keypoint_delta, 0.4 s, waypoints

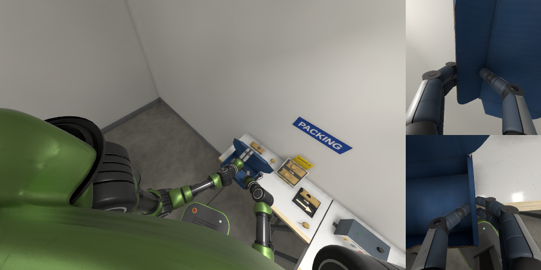R 317 904 222, 35 88 33, 67 0 -74, 4, tips 0 -10 145, 12 11 146, -12 11 146. L 286 733 354, 72 -24 65, 17 97 16, 23, tips 0 20 146, 12 -20 147, -12 -20 148. Base. Camera 964, 0 84 54, 100 0 0

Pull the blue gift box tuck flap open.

R501501501501502493495502500t500514493i500488495m500488495 L503530504495449492486463484t500501500i500506498m500504499 B500501500
